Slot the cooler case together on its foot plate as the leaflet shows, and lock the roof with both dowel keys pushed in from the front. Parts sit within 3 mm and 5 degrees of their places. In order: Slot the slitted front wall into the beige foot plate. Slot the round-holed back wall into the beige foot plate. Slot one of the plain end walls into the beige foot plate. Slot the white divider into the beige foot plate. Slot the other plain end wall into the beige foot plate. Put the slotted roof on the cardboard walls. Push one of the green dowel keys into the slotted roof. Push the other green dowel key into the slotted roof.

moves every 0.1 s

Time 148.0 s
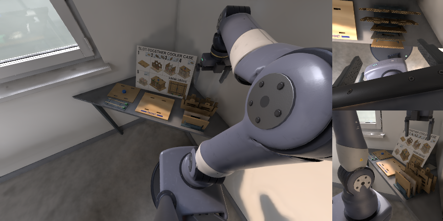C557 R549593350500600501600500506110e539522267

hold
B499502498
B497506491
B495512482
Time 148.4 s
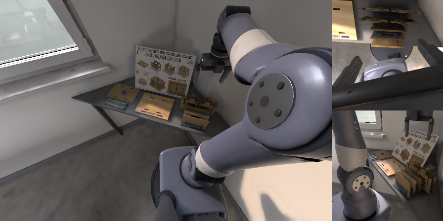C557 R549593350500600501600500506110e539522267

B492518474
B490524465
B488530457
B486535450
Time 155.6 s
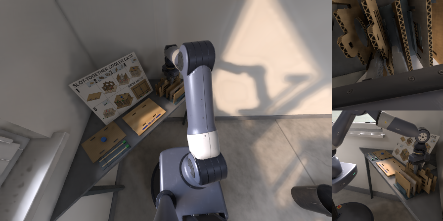C557 R508648407500600501573500432015e525553332

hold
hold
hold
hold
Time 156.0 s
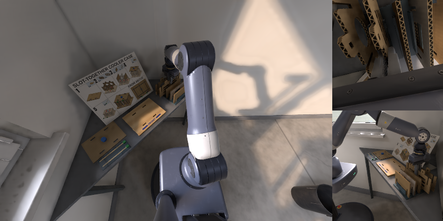C557 R508648407500600501573500432006e525553332

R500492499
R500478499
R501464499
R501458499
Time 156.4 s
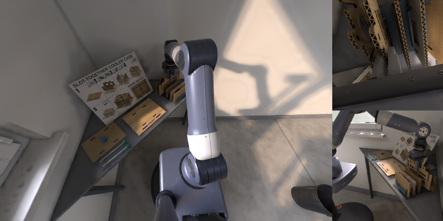C557 R508640407500600501573501432006e525550330

R495460493
R485469483
R475479472
R469491465
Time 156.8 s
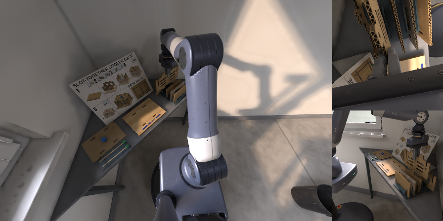C557 R503627402500600501573501432006e524543322

R465497461
R464499460
R465501457
R471505455
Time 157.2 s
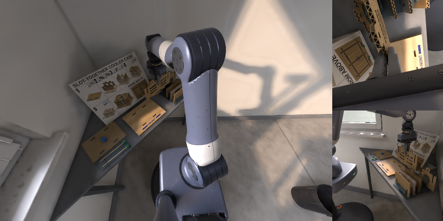C557 R486626382500600501573500432006e519537310

R478509453
R484513450
R488515449
R490516450
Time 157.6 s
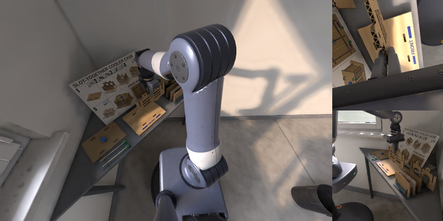C557 R478632361500600501573501432006e518531299

R492516453
R493515457499500500500
R495515467
R497514479
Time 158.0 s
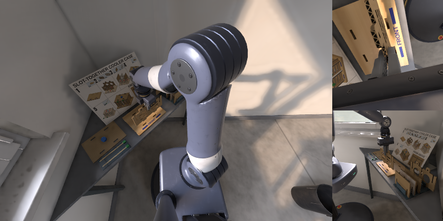C557 R474639343500600500573500431006e517529292

R499510490
R501505497
hold
R501499500
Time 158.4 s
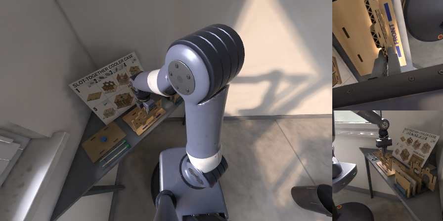C557 R474642340500600500573500431006e517529292

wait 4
R500500500
hold
hold
R501499500
hold
R502502500
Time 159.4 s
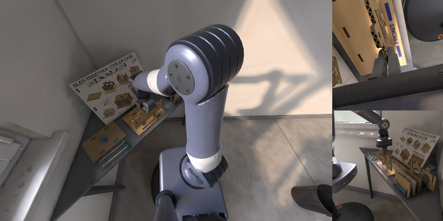C557 R474642341500600500573500432006e516529292

R502504499
R502505499
R501505499501499501500
R501505499
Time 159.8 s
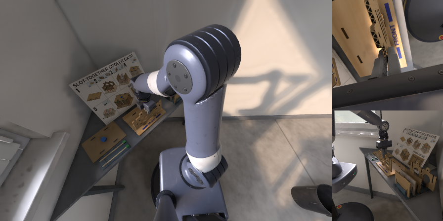C557 R474644340499600500573501432006e516530293

R501505499
R501505500
R501505500
R501505500
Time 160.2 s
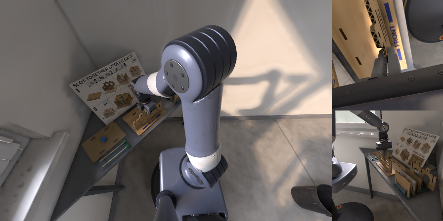C557 R474647340499600501573501432006e515530294

R501504500
R501502500
hold
hold
R501500499500500500514
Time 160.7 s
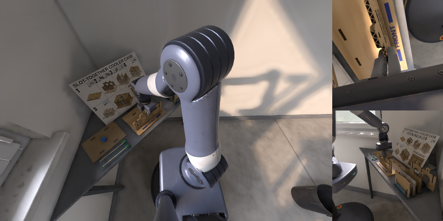C557 R474648340499600501573501432006e515530295

hold
hold
R500500500
R500493500
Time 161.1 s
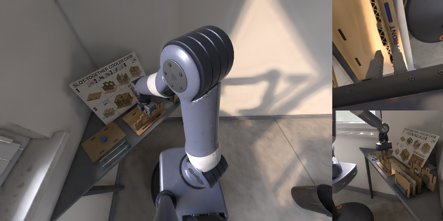C557 R474648340499600500573501432020e514531294

R501479500
R501467500
R501461499
R501458501
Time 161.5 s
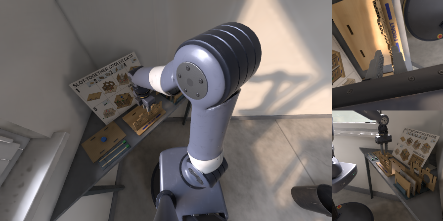C557 R474633340499600501573501432020e520527288

R503459503
R506465514
R512477529
R516490540
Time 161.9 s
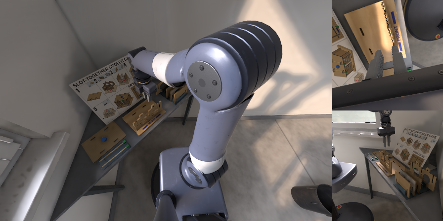C557 R477620349499600501573501432020e524526286

R518500545
R519505548
R519507548
R519507548
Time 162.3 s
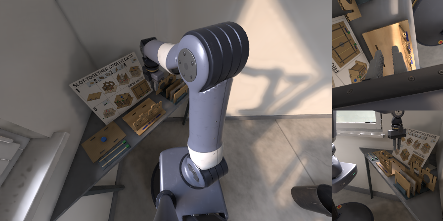C557 R485622370499600500573501432020e522530299

R519507547
R519507547
R519507548500500499500
R518506547
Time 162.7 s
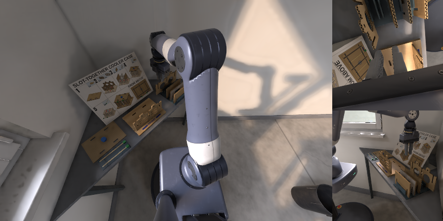C557 R493625391500600500573500432020e521539314

R519507548
R518507544
R515507537
R512508529
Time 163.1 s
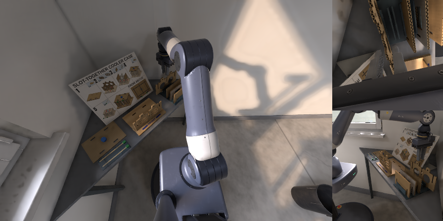C557 R500629410500600500573500432020e522550329

R508510518
R504508508
hold
hold
hold
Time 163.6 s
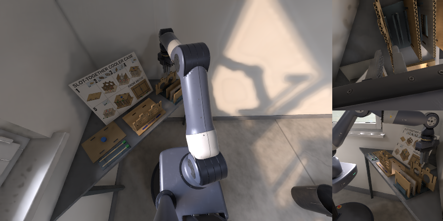C557 R501632413500600500573500432020e522555333

hold
hold
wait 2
R501512498500501501500
R502524497
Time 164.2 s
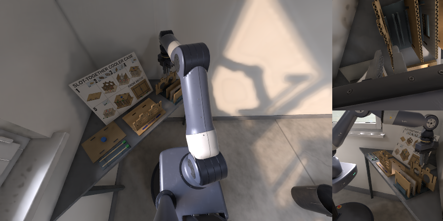C557 R501636413499600500573500431020e522555334

R502529497
R501528498
R500523499501500500500
R500516499
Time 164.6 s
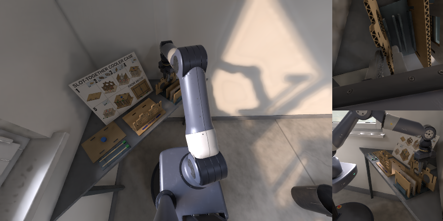C557 R501647413500600500573501431020e521558336

R501508499
R501502499
hold
hold
R501499499500500500480
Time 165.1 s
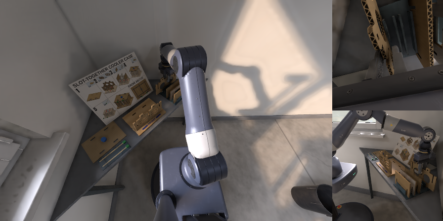C557 R501649413500600501573501431020e521559336

hold
hold
hold
hold
hold
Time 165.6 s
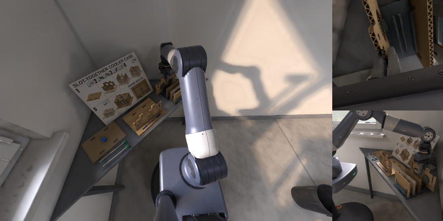C557 R501649413500600501573501431006e521559336

R500492499
R500479499
R501467499
R501461499
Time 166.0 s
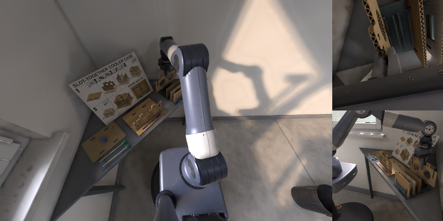C557 R501639413500600501573501431006e522556334

R497462495
R489469487
R480482477
R473496468
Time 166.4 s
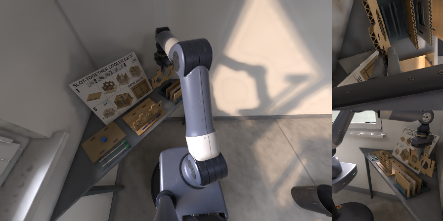C557 R495628406500600501573501431006e521550328

R468506462
R467509461
R467508461
R468508462
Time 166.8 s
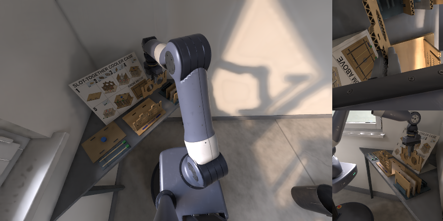C557 R480632389500600501573501431006e515543319

R468508462
R467508461
R468508462
R467508461
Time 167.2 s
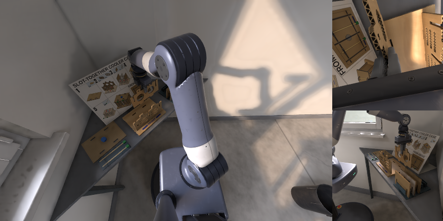C557 R466636372500600501573501431006e510540311

R470508465499499500500
R474508468
R481509477500500500500
R488511485
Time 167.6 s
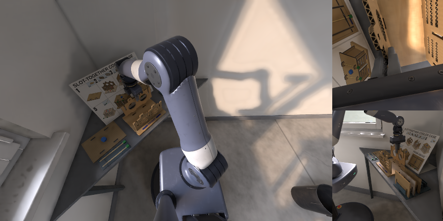C557 R456640361500600500573500432006e504539306

R495509493
R499504497
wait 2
R501499500
hold
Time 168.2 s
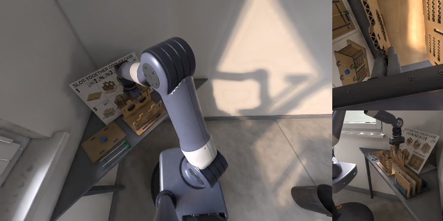C557 R454642359500600500573500432006e503540306

hold
R501499500
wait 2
R501500500
R501502500
R501503500
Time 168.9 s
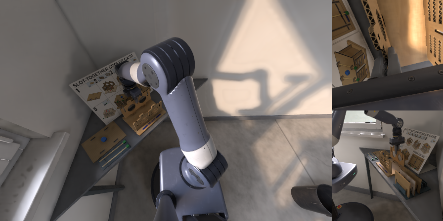C557 R454643359500600500573500432006e503540306

R501504499
R501504499
R501504499500500501500
R501504499
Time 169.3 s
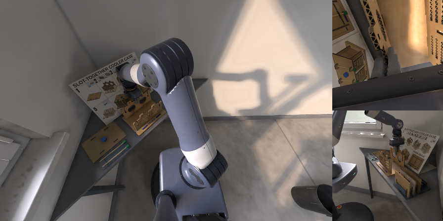C557 R454645359499600500573500432006e503541307

R501504499
R501504500
R501504500
R501504500
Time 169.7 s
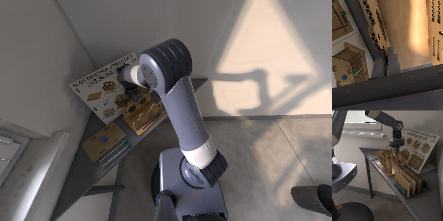C557 R454647359499600500573500432006e502541307

R501504499
R501504499
R501505499
R501504500
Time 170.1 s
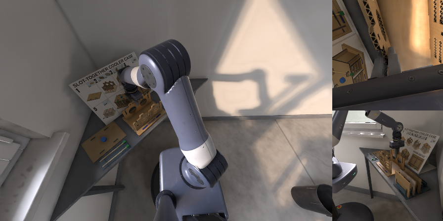C557 R454649359499600500573500432006e501542308

hold
hold
R501500500500500500514
hold
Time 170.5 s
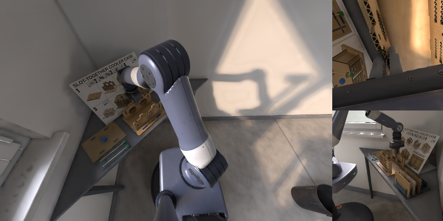C557 R454650359500600500573500432015e501542308

hold
R500499499
R500497499
R501485499
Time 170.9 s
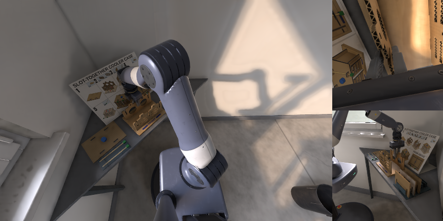C557 R454649359500600500573500432020e501542308

R501472500
R501463499
R502459499
R504457501
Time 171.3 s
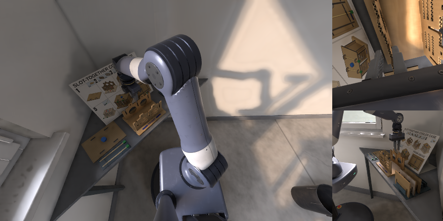C557 R454632359499600500573500432020e505538303

R508459505
R521473513
R534487522
R542500526
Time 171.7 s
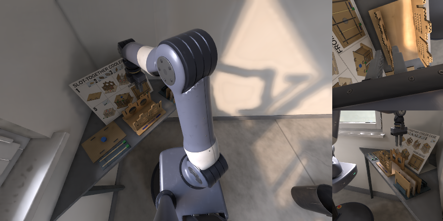C557 R465623366499600500573501432020e511535302

R543507527
R545510528
R543510527
R543510527
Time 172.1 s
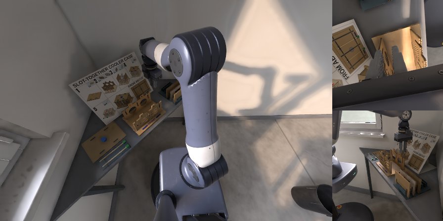C557 R484627379499600500573500432020e518536308

R544510528
R543510527
R543510527
R538509524
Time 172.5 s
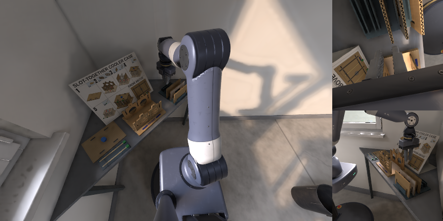C557 R500631390499600500573500432020e524539316

R532509520
R522511513
R513511507
R506506502
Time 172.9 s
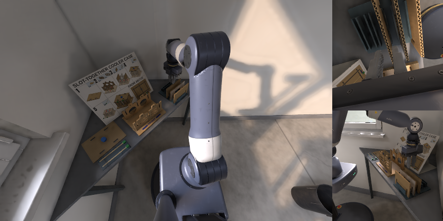C557 R511637397500600500573500432020e527543322

R501501500
hold
hold
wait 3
R500499498
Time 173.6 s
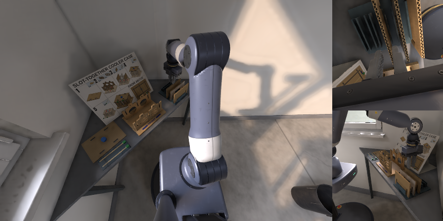C557 R510637397500600500573500432020e527543322

hold
hold
hold
R501510499
R502521498
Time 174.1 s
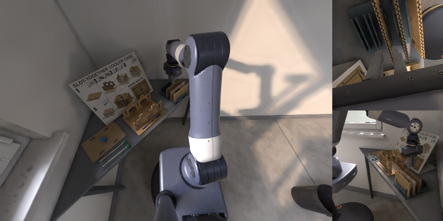C557 R510638397500600500573500432020e527543322

R502526498500501500500
R501525499
R501521499
R501515499
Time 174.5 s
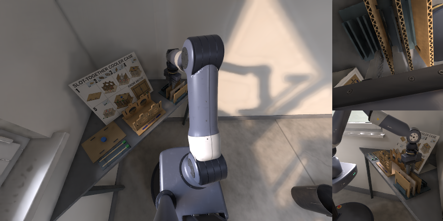C557 R511649396500600500573500431020e526546326

R500507499
hold
hold
hold
R501499499500500500480
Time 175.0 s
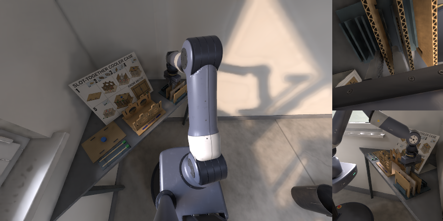C557 R510651396500600500573500431020e526547327

hold
hold
hold
hold
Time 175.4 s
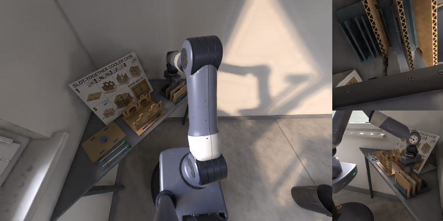C557 R511651396500600500573500431006e526547327

hold
R501492499
R501479499
R500466499
R500460499
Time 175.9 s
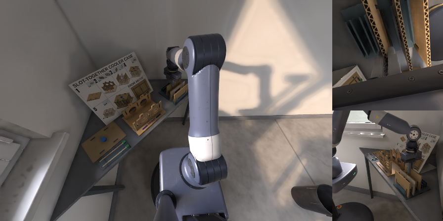C557 R511643396500600500573500431006e527544324

R499461497500498500500
R496466493500494500500
R492473489500490500500
R491481488500486500500
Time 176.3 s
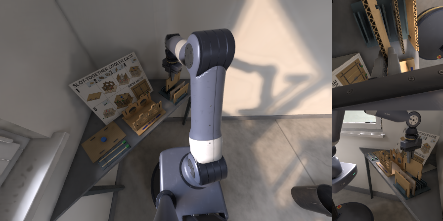C557 R509630395500600501577500436006e527539317

R491487487500483500500
R491490487500482501500
R490491486500482501500
R490491486500482500500
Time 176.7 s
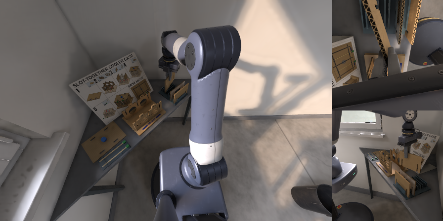C557 R505624389499600501591501458006e526536312

R490491486499483500500
R490491487499483500500
R491492486500483500500
R490491486500482500500
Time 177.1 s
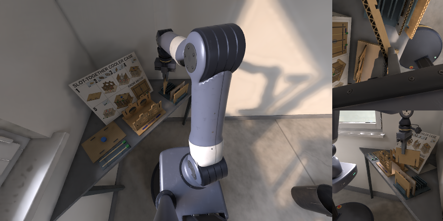C557 R500620382500600500599500486006e525533307

R490491486500482500500
R490491486500482500500
R491491486500483500500
R491491487500483501500
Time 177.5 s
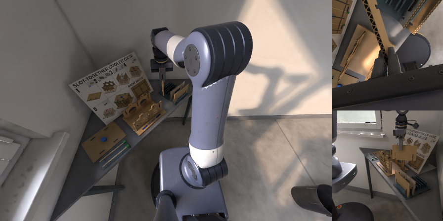C557 R495617377500600500599500511006e525531302

R490491487499483501500
R490491486499483500500
R490491486500482500500
R490491486500482500500
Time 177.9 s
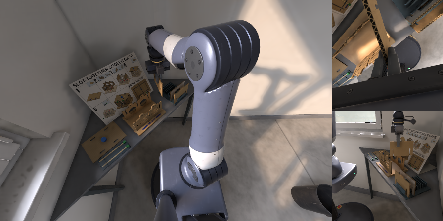C557 R491613371500600500593500537006e524529297

R490492486500483500500
R490493486500483500500
R491498486500483500500
R491505487500485500500
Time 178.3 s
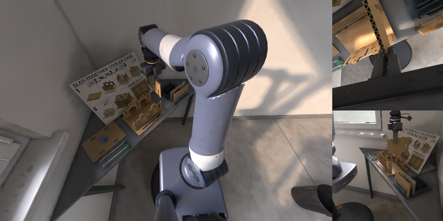C557 R486610365500600500578500563006e524528294

R493511490500488501500
R497514495500492501500
R500512498500495500500
hold
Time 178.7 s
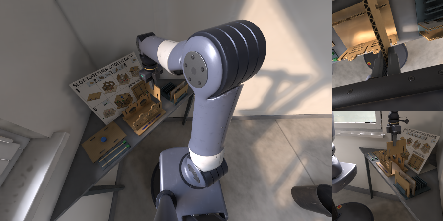C557 R483616362500600500568500573006e523528293

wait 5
R501499500
hold
R501500500
hold
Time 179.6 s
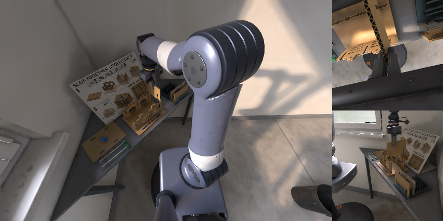C557 R483616362500600500568500573006e523528294

R501501500
R501510500
R501520499
R501524500
